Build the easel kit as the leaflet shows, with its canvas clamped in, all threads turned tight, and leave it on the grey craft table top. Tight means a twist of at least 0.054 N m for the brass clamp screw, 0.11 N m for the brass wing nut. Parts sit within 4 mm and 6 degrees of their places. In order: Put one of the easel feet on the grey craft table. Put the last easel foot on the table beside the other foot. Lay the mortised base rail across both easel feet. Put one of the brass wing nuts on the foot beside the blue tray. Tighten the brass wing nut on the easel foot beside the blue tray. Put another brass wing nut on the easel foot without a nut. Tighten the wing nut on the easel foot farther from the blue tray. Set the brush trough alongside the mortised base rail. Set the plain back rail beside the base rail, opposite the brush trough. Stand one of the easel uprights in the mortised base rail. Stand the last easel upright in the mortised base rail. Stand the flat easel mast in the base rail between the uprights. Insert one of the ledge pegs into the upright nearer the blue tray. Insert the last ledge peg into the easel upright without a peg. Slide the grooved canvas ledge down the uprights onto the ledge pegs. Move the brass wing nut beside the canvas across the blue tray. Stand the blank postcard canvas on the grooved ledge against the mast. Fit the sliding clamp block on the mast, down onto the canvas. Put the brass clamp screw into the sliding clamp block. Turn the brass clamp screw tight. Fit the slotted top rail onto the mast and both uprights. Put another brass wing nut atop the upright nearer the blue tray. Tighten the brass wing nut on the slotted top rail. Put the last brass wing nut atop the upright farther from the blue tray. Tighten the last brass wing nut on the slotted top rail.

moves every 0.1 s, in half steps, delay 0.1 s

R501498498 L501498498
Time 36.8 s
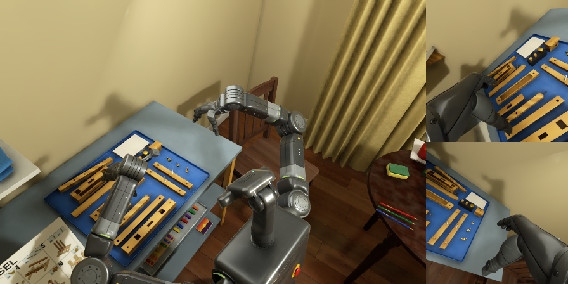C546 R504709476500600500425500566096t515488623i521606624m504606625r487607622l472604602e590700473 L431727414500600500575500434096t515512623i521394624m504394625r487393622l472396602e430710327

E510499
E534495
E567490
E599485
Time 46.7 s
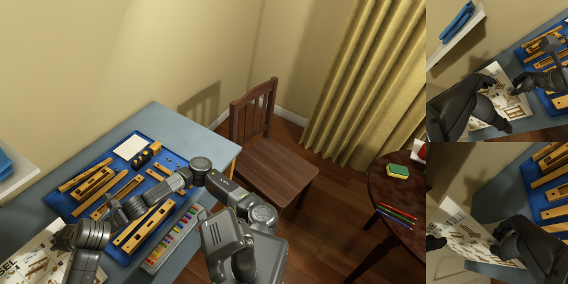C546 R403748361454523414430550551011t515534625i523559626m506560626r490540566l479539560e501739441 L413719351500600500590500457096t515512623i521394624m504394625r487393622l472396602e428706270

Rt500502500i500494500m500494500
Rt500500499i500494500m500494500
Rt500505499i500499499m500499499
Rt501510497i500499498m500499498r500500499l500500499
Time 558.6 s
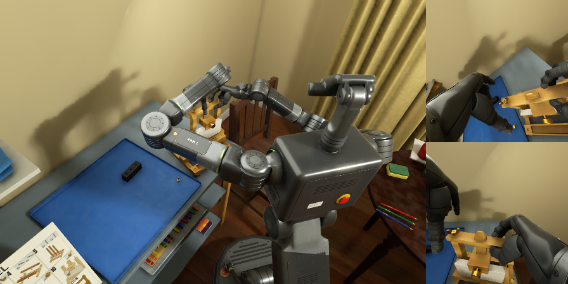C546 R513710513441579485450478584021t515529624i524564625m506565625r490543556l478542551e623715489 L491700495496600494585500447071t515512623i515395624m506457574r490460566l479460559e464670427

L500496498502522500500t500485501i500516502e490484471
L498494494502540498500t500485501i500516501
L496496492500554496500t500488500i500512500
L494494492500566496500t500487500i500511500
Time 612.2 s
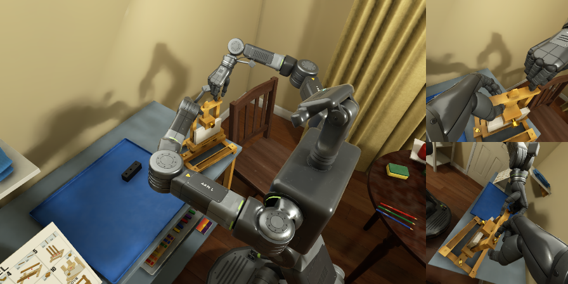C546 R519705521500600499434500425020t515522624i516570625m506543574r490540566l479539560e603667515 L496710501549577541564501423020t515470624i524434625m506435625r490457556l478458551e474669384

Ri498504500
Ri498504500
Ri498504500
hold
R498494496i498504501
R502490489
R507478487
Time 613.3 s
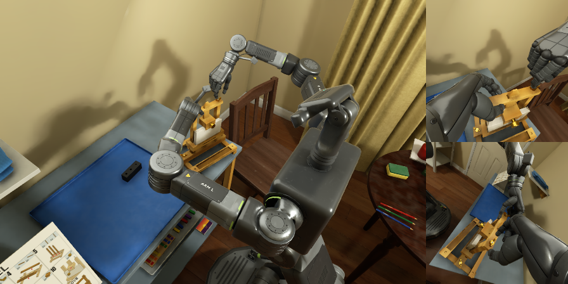C546 R520700519500600500434500425021t515522624i514573626m506543574r490540566l479539560e604666515 L497710500549577541564501423020t515470624i524435625m506435625r490457556l478458551e474669383

R500498497
hold
R500498494500494500500t500503500i500498500
R497500494500474500500t500508500i500492500e473494497
R493502493500452500500t500502500i500499500
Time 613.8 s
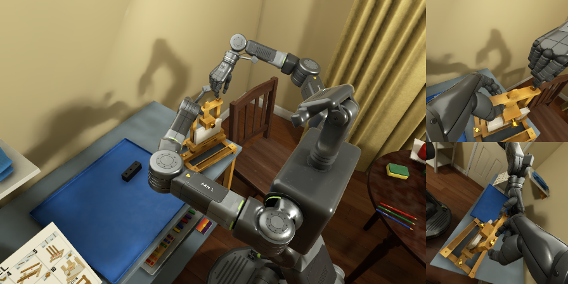C546 R520699519500600500436500423019t515524624i515571625m506543574r490540566l479539560e604665515 L497710500549577541564501423020t515470624i524435625m506435625r490457556l478458551e474669384

R488502495501438499500t500506499i501494499m500500498r500500498l500500499
R490504493501438499500t500503500i500497500m499500500r500500499l500499500
R491502495500446500500t500504500m500500501r500500501l501500500
R495502493500460500500t500503500i500497500m500500501r500500501l500500501
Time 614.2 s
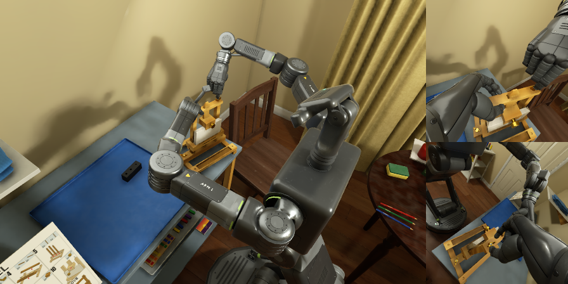C546 R518700519500600500472500404010t515530624i516565625m506543574r490540565l479539559e591665513 L497710501549577541564501423020t515470624i524435625m506435625r490457556l478458551e474669384

R498500496500478500500t500501500i500499500
Rt500505499i500494499m500500498r500500498l500500499
Rt499500500i500501500m500501500r500501500l501500500
Rt500504499i500497499m500500499r500500499l501500499
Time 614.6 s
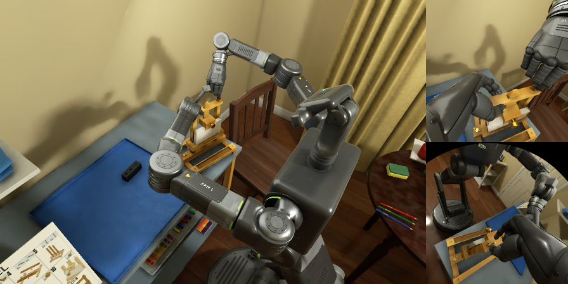C546 R518701518500600500486499401004t515533624i516561625m506543573r490540565l479539559e585665511 L497710500549577541564501423020t515470624i524435625m506435625r490457556l478458551e474669384

R500502497t500499501i500500501m500500501r500500501l500500501
R500506497t500502500i500498500l500500499
R500516497t501506498i501494498m500500498r500500498l500500498
R500522497500506500500t500499500i500501500m500500501r500500501l501500500e509502502
R500518497500528500500m500500501r500500501l500500501
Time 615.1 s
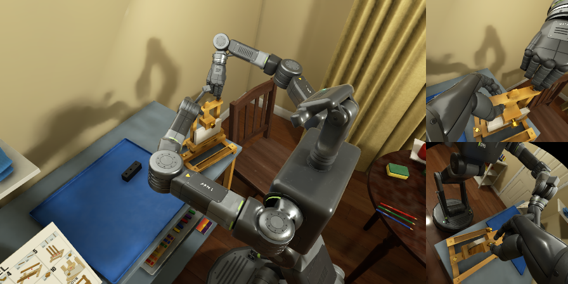C546 R518703518500600500485500401001t515535624i516559624m506543574r490540565l479539559e585666511 L497710500549577541564501423020t515470624i524435625m506435625r490457556l478458551e474669384

R500506497500554500500t499495502r500500501
R503498497500570500500t500497501
R501496499501574501500
R500496497501574501500
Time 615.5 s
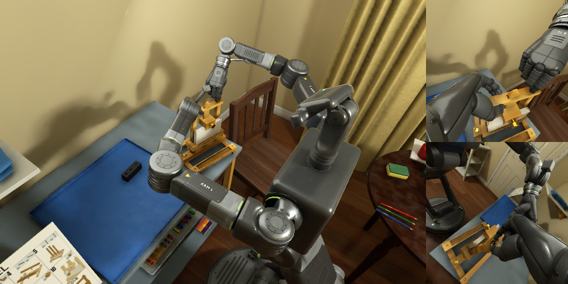C546 R517705518500600500456500410006t514532625i516562625m506544574r490540566l479539560e595667514 L497710501549577541564501423020t515470624i524435625m506435625r490457556l478458551e474669384

R498496496500574500500e570496504
R500498497499574501500i499499500
R499498499499572501500
R500498497500574500500t502501499
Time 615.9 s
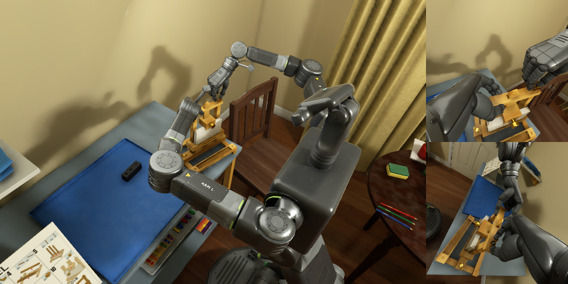C546 R517705518500600500421500439007t514531625i516562625m506544574r490540566l479539560e609666515 L497710500549577541564500423020t515470624i524435625m506435625r490457556l478458551e474669383

R500496497500574500500t502502499i500499500e539484496
R500498497500574500500
R500498497500574500500t503503500
R500498497500574500500
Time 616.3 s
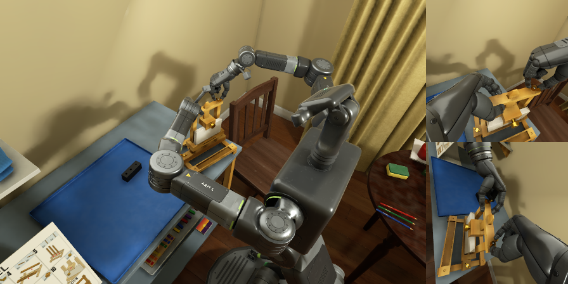C546 R517705518500600500400500491007t514531624i515561626m506544574r490540566l479539560e618664514 L497710500549577541563501423020t515470624i524435625m506435625r490457556l478458551e474669384

R499498499500574500500
R499498499500574500500e489478498
R500498497500576500500t504504499
R500498497500576500500
